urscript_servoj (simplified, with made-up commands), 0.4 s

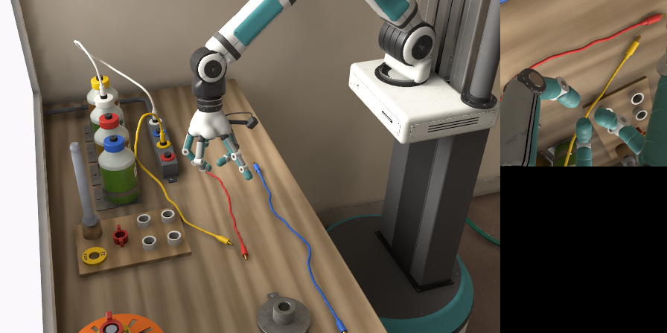R joints -11 34 92 14 49 -10, 642 162 124, 5 19 -98, 98 20 9, 24, tips 0 -20 133, 113 -37 129, 12 16 132, -12 16 133, -113 -36 129. Torso joints 640. Base. Camera 909 1335 998, -24 -77 -59, -95 30 0
servoj([-0.1944, 0.5901, 1.6121, 0.2401, 0.8611, -0.1662])
rq_move(216)
set_thumb([0.000, -0.020, 0.133])
set_index([0.113, -0.037, 0.129])
set_middle([0.012, 0.016, 0.132])
set_ring([-0.012, 0.016, 0.133])
set_little([-0.113, -0.036, 0.129])
set_torso([0.640])
set_base([0.000, 0.000, 0.0000])

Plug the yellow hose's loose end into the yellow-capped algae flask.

servoj([-0.3333, 0.7280, 1.4274, 0.0958, 0.9439, -0.2155])
set_index([0.113, -0.036, 0.129])
set_middle([0.012, 0.016, 0.133])
set_ring([-0.011, 0.016, 0.132])
set_little([-0.112, -0.036, 0.129])
